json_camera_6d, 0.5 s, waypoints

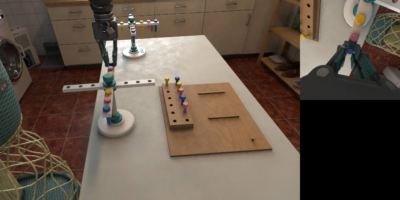R -149 -154 796, 3 78 62, -99 8 -6, 17. Base. Camera 573, -2 -79 -62
{"arm": {"position": [-0.149, -0.154, 0.796], "rotation": [0.096, 0.615, -0.783, -0.995, 0.082, -0.058], "gripper": 0.017}, "base": [0.000, 0.000, 0.000]}

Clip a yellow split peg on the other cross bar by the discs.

{"arm": {"position": [-0.148, -0.153, 0.797], "rotation": [0.096, 0.615, -0.783, -0.995, 0.080, -0.059], "gripper": 0.030}, "base": [0.000, 0.000, 0.000]}
